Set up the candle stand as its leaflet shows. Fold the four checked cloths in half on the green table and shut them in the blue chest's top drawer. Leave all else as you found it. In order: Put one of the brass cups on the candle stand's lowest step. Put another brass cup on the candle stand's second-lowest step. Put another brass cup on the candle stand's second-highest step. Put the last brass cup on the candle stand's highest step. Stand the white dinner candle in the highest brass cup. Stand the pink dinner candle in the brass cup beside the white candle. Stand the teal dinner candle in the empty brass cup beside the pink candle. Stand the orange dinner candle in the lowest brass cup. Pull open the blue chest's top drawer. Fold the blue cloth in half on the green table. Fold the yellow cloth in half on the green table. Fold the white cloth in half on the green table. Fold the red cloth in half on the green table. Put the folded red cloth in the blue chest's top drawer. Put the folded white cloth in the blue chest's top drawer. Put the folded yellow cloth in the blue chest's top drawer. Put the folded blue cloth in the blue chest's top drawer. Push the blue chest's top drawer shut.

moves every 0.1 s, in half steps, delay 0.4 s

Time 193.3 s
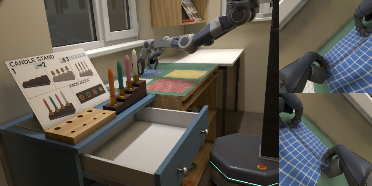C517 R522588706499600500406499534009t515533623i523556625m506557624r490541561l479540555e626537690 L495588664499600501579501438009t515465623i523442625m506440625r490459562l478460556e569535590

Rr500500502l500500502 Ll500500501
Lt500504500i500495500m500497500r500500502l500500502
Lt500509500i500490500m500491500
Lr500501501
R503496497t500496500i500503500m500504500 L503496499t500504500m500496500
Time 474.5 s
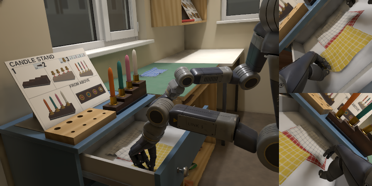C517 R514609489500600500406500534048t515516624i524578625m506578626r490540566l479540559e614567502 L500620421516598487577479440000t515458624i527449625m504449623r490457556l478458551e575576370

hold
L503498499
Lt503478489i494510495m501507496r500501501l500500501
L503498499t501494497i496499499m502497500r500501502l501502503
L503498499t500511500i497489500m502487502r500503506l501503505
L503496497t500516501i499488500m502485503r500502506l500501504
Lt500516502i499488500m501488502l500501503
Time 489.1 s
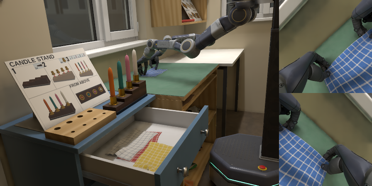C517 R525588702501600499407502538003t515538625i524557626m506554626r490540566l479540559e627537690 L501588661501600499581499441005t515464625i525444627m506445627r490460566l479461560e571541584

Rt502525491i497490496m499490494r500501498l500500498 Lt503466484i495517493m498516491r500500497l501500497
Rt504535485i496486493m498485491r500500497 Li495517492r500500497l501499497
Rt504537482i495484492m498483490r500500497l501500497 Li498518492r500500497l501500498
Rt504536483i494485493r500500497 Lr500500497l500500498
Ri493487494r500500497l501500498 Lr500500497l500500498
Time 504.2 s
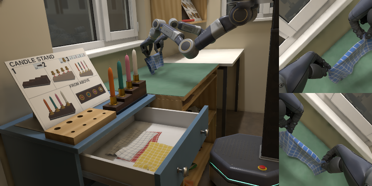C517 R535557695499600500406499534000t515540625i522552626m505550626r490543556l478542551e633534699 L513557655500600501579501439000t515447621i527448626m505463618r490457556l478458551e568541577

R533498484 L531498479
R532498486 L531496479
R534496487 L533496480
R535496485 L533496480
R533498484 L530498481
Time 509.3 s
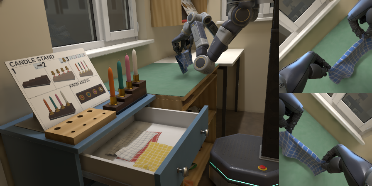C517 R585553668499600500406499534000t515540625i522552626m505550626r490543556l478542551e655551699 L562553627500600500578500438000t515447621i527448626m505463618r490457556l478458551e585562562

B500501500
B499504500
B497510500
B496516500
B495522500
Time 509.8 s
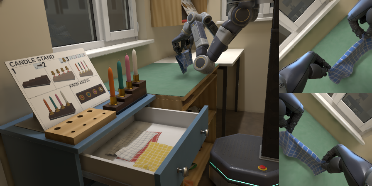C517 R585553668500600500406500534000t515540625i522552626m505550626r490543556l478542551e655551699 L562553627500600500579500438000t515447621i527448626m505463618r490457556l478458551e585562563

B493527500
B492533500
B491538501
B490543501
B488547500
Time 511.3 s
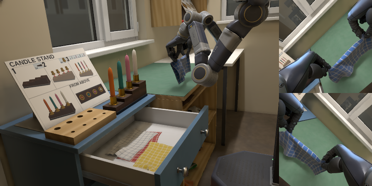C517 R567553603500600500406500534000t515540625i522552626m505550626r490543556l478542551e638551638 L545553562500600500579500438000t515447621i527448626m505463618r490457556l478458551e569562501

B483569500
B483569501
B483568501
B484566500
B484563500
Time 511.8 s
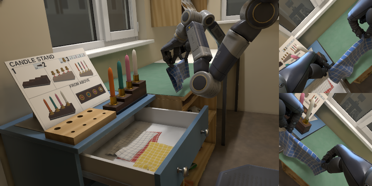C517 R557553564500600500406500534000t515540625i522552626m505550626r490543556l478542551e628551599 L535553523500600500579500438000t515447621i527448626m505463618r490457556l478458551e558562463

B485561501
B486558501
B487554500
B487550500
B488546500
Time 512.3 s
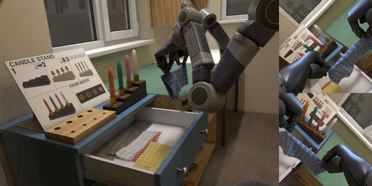C517 R547553527500600500406500534000t515540625i522552626m505550626r490543556l478542551e618551562 L525553486500600500579500439000t515447621i527448626m505463618r490457556l478458551e549562425

B490541500
B491536500
B492531501
B494526500
B496521500
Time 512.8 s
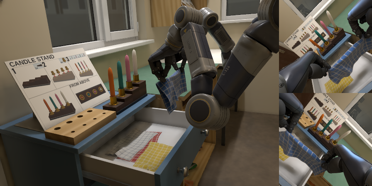C517 R540553499500600500406500533000t515540625i522552626m505550626r490543556l478542551e610551533 L518553458500600500579500439000t515447621i527448626m505463618r490457556l478458551e541562396

B497515500
B498508500
hold
hold
hold
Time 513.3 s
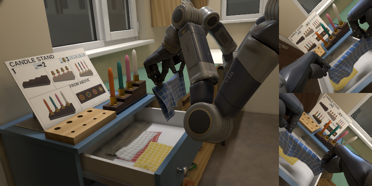C517 R536553485500600500406500533000t515540625i522552626m505550626r490543556l478542551e606551517 L514553444500600500579500439000t515447621i527448626m505463618r490457556l478458551e537562380

hold
hold
R501498498 L501498498
hold
hold
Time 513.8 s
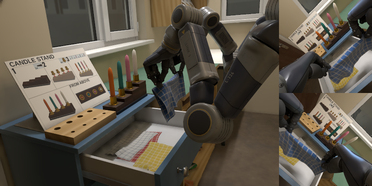C517 R536553483500600500406500533000t515540625i522552626m505550626r490543556l478542551e605551515 L514553442500600500579500439000t515447621i527448626m505463618r490457556l478458551e537562378

hold
hold
hold
hold
hold
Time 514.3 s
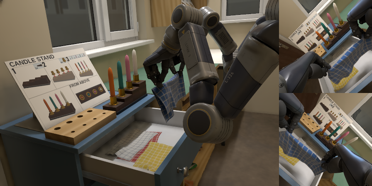C517 R536553483500600500406500533000t515540625i522552626m505550626r490543556l478542551e605551515 L514553442500600500579500439000t515447621i527448626m505463618r490457556l478458551e536562378

hold
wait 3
R503506499 L502504496
R504514500500502500500 L502512496
R505524498 L504522495
R506536496 L504530495
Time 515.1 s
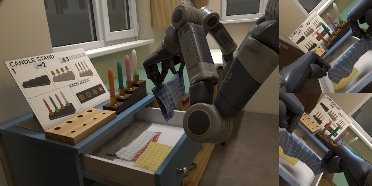C517 R536553483500600500406500533000t515540625i522552626m505550626r490543556l478542551e605551515 L513553442500600500579500439000t515447621i527448626m505463618r490457556l478458551e536562378

R506548496 L505540493
R506554496 L507546494
R508556497e544528480 L507548494
R509558495 L507548494
R509558495 L507548494
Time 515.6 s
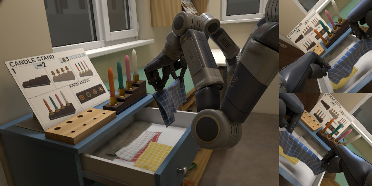C517 R536560482500600500406500534000t515540625i522552626m505550626r490543556l478542551e609555513 L514559442500600500579500439000t515447621i527448626m505463618r490457556l478458551e541565376

R508556497 L507548494
R508556497 L507548494
R508556497e543518473 L507548494
R504556500e537512479 L502548496
R501554503 L498546499
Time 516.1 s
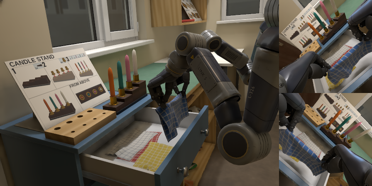C517 R538575481500600500406500534000t515540625i522552626m505550626r490543556l478542551e621563506 L516572441500600500579499439000t515447621i527448626m505463618r490457556l478458551e555572371

R492550508 L489546504
R484548511 L482544507
R479542513 L475540511
R476536516 L470534513
R471532520 L468532514
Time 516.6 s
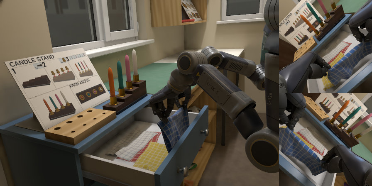C517 R538590481500600500406500534000t515540625i522552626m505550626r490543556l478542551e631568499 L516585441501600500579499439000t515447621i527448626m505463618r490457556l478458551e571575369

R469530521501500498500 L467530516500502500500
R466530522499500497500 L466530518
R464528522 L466530518498500499500
R467526520501500498500 L467530516e458490501
R469524521 L467530516501500498500
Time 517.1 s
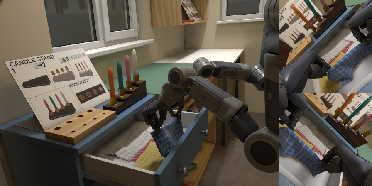C517 R531601485500600500406500534000t515540625i522552626m505550626r490543556l478542551e630568498 L509596445501600499579499438000t515447621i527448626m505463618r490457556l478458551e570575369

R470524519500500500500 L466530513
R470524519500500500500 L467530516500500500500
R470524519e470484518 L469530517
R470524519500500500500 L469532517
R471524520 L469534515
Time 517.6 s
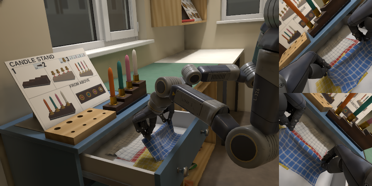C517 R522608490503600499406503534000t515540625i522552626m505550626r490543556l478542551e622566502 L500605450503600498578497438000t515447621i527448626m505463618r490457556l478458551e559573369

R472522518 L470532513
R476518516 L473528512
R478514515503500503500 L477524512501500503500
R484510511 L483516508503500503500
R492506508501500503500 L489510504
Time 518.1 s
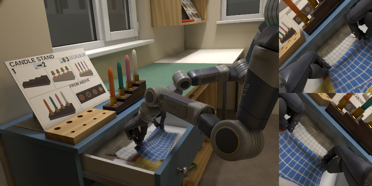C517 R513615494503600498406504534000t515540625i522552626m505550626r490543556l478542551e614562505 L491614455503600498578496438000t515447621i527448626m505463618r490457556l478458551e552570372

R498502505
L498500499
hold
hold
R502500501 L501500498
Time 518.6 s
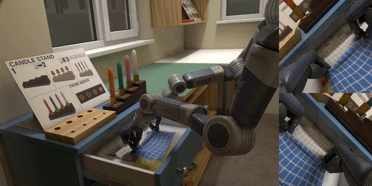C517 R509619497502600499406502534000t515540625i522552626m505550626r490543556l478542551e610561506 L487619457502600499578498438000t515447621i527449626m505463618r490457556l478458551e548569374

L503502497
R499502502 L503504497498500499500
R499504502 L506504496
L508502497497500497500
R501502503 L509500495
R501502503 L509500495
R500502500501500503500 L509500495498500499500
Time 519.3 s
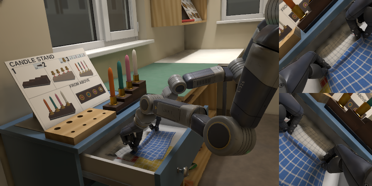C517 R508619497501600499406502534000t515540625i522552626m505550626r490543556l478542551e610561505 L487620457502600499579498438000t514447621i527449626m505463618r490457556l478458551e548569374

L509498495497500497500
R501500503 L509498495
R501500503502500501500 L508500497
hold
L503498497
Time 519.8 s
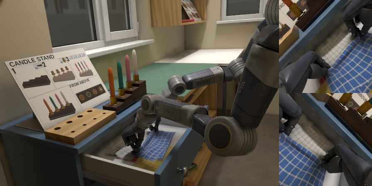C517 R508620497501600499406501534000t515540625i522552626m505550626r490543556l478542551e610561505 L489621456504600497579495438000t514447621i527449626m505463618r490457556l478458551e549569374

hold
hold
hold
Rt504530486i498486494m500487492 Lt504484491i493515493m500500501r500500501l500500501
Rt502514494i500498498m501499497r500498503l500500502 Lt502500498i496504497m501488504r500501502l500500503
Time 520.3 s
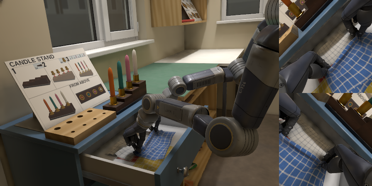C517 R508620497500600500406500534000t515540625i522552626m505550626r490543556l478542551e610561505 L491621456505600496578494438000t514447621i527449626m505463618r490457556l478458551e549569374

R499496502t500494498i500509499m502513499r500497507l501497505 L501498498t501518503i498490501m501479506r500501505l501502506
Rt500486500i500514501m501515500r500498509l500498504 Lt501524504i498485500m501475506r500502505
Rt499483500i500515500m500516501 L503496499t501531506i498484499m501478507l500501503
R501498498t499490501i501508500m500508501l500500502 Lt498524503m501486504r500500502l500500502
R498496499t500497500m500502500 Lt499508500i500497499m500492501r500500502
Ri500499500 Lt500499500i500501500r500500502l500500502
R500498500t500501500l501500502 L503496499t500497500r500500502
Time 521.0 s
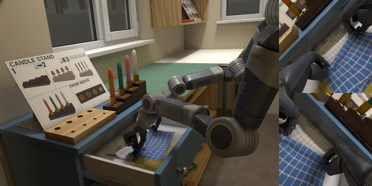C517 R508620498500600500406500534003t516539623i523557625m506557624r490540561l479540555e610561505 L491621455505600496578494438000t516448619i526442627m505458618r490458560l478460555e549569374

R500496500 L503494499r500500502
R500488500 L501488498l501501501
R503476499l500500501 L501478498r500501501
R503462499 L501466498r500501501
R506454496 L501458498
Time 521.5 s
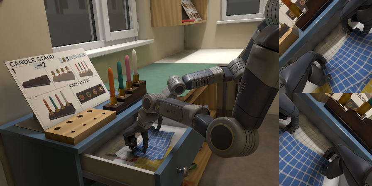C517 R507620498500600500406500534027t515526624i524567625m506568625r490540566l479539558e609561505 L491620456505600496578494438027t515475624i524432625m506433625r490459564l478460559e550569374

R516454494e510494513 L505454493
R524456491e515498511 L509454489501500503500
R529458489e519502506 L511458485503500503500
R532462486e521504503 L512458483503500503500
R532462486500500500500e519504502 L512458483503500503500
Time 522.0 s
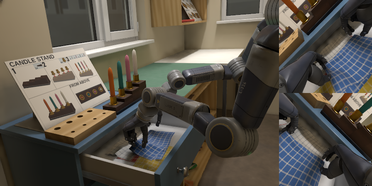C517 R507613498500600500406500534026t515526624i524567625m506568625r490540566l479539559e610560506 L491615455505600496578494438026t515474624i524432625m506433625r490460566l479461560e549569374

R530464487 L512460483503500503500e507502488
R525470489 L510466487503500503500e505500489
R519480491 L508476491501500503500
R511490496
R503496499 L502496496
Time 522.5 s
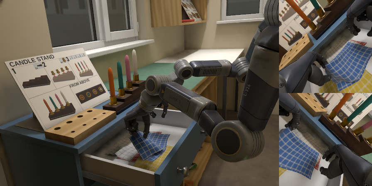C517 R514602495500600500406500534026t515526624i524567625m506568625r490540566l479539559e615561508 L493603452502600498579497438026t515474624i524432625m506433625r490460566l479461560e552571371

hold
hold
hold
hold
L498502499502500501500
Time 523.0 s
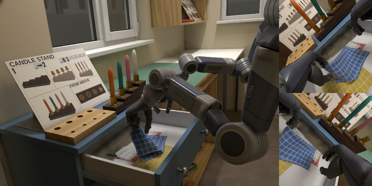C517 R519596493500600500406500534026t515526624i524567625m506568625r490540566l479539559e618561508 L495596450500600500579500438026t515474624i524432625m506433625r490460566l479461560e553571370

L495506498
L491510496501500503500
L485514495503500503500
L481520494505500504500
L479522493504500506500
L478524490506500507500
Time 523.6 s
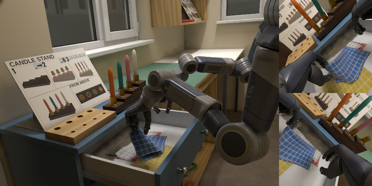C517 R519596493500600500406500534026t515526624i524567625m506568625r490540566l479539559e618561508 L494597449500600500579500438026t515474624i524432625m506433625r490460566l479461560e554571369

L478524490506500507500
L479524493506500507500
L479524493506500507500
L479524493504500506500
L477524492504500506500
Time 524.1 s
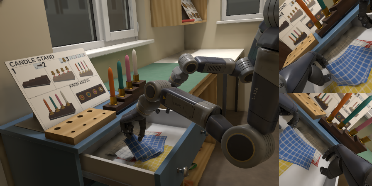C517 R519596493500600500406500534026t515526624i524567625m506568625r490540566l479539559e618561508 L488603448495600504578506438026t515474624i524432625m506433625r490460566l479461560e556572368

L477524492506500507500
L479526493506500507500
L481526494504500506500
L483526495504500506500
L485522495
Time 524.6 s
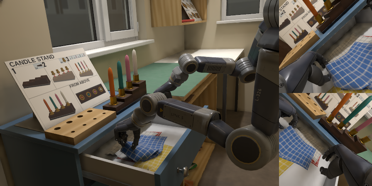C517 R519596493500600500406500534026t515526624i524567625m506568625r490540566l479539559e618561508 L481611446489599509578514439026t515474624i524432625m506433625r490460566l479461560e558572367

L486520496503498503500
L490514498
L496510498
hold
hold
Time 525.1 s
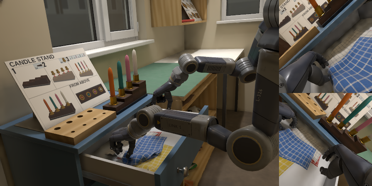C517 R519596493500600500406500534026t515526624i524567625m506568625r490540566l479539559e618561508 L475618445485598512577520439026t515474624i524432625m506433625r490460566l479461560e559572367

L502498501
hold
hold
L502494496
L502486495
L503474493
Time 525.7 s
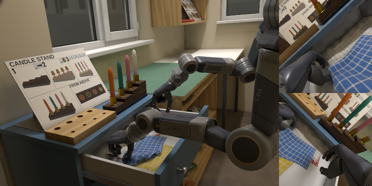C517 R519596493500600500406500534026t515526624i524567625m506568625r490540566l479539559e618561508 L474620445484598513577521440026t515474624i524432625m506433625r490460566l479461560e558572367

L503464488
L505458483497500497500
L507454479494502493500
L508452477493502490500e481494489
L508454477493500490500e477492488
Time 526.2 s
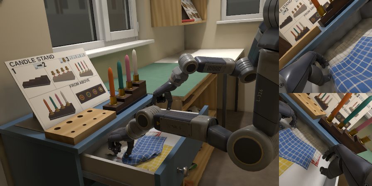C517 R519596493500600500406500534026t515526624i524567625m506568625r490540566l479539559e618561508 L475616444484598513577521440026t515474624i524432625m506433625r490460566l479461560e559572367

L511454479493500490500
L515454480492500492500
L516458483494500493500
L515464487496500494500
L511474490
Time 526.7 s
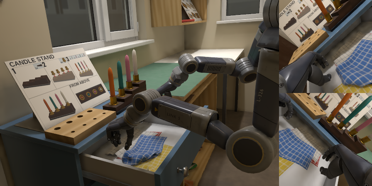C517 R519596493500600500406500534026t515526624i524567625m506568625r490540566l479539559e618561508 L477603438491599508578512439026t515474624i524432625m506433625r490460566l479461560e557572365

L507484494
L505494498498500499500
hold
hold
hold
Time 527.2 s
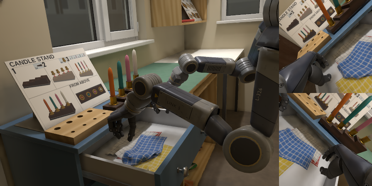C517 R519596493500600500406500534026t515526624i524567625m506568625r490540566l479539559e618561508 L480595434495600504578506438026t515474624i524432625m506433625r490460566l479461560e555571364

L501502503t500504500i500496500m500496500
L500506504502498501500
L500514511502496501500
L499520517501496503500
L499526522503494503500
L498528523503494503500
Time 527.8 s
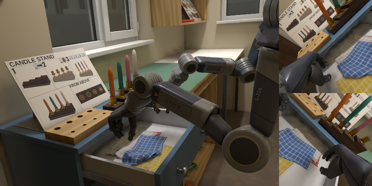C517 R519596493500600500406500534026t515526624i524567625m506568625r490540566l479539559e618561508 L481594434496600503578505438028t515475624i524431625m506432625r490460566l479461560e554571364

L498530523503494503500
L498530525502494505500
L498532525502494505500
L497532523503494503500
L496532518503496503500
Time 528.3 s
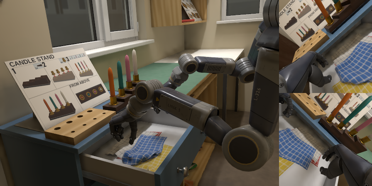C517 R519596493500600500406500534026t515526624i524567625m506568625r490540566l479539559e618561508 L480600439494600505581508442034t515478624i524428625m506429625r490460566l479461560e555571366

L495532515
L496536514502498501500
L495536511
L495532507
L498528504
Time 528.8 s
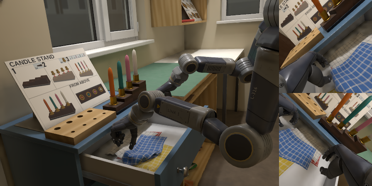C517 R519596493500600500406500534026t515526624i524567625m506568625r490540566l479539559e618561508 L478610446490599506584512447034t515478624i524428625m506429625r490460566l479461560e555571368

L500520500
L502512501
hold
hold
hold
